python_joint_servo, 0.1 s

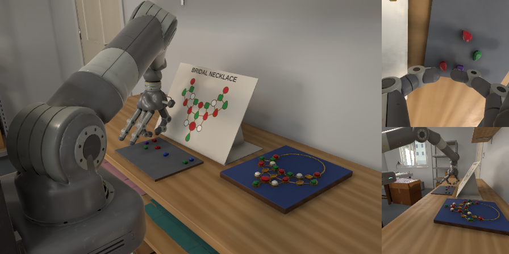R joints -26 64 35 61 -53 79 -151, 557 487 837, -8 -1 -100, -99 -11 8, 16, tips 0 -21 158, 30 125 157, 0 18 160, -30 124 157. Torso joints 726. Camera -102 -517 1324, 60 71 -36, 76 -65 -3
arm.servo_j([-0.460, 1.114, 0.609, 1.066, -0.930, 1.382, -2.628])
arm.gripper.move(0.016)
arm.move_thumb(0.000, -0.021, 0.158)
arm.move_index(0.030, 0.125, 0.157)
arm.move_middle(0.000, 0.018, 0.160)
arm.move_ring(-0.030, 0.124, 0.157)
torso.move(0.726)

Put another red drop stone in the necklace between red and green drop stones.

arm.servo_j([-0.461, 1.123, 0.608, 1.059, -0.933, 1.381, -2.638])
arm.move_thumb(0.000, -0.020, 0.158)
arm.move_index(0.030, 0.124, 0.157)
